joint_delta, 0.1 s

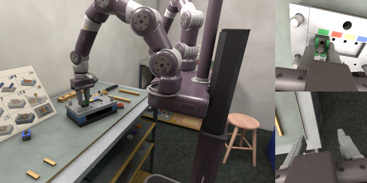R joints 42 -5 38 113 29 25 -68, 337 -376 196, 29 1 -96, 0 -100 -1, 70. L joints 4 31 21 98 0 29 -23, 453 215 102, 0 0 -100, -31 -95 0, 27. Torso joints 777. Base. Camera -111 785 462, 40 -84 -36, -90 -44 3

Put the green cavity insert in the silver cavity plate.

R498502499499498500504500 L500516506491501488498491
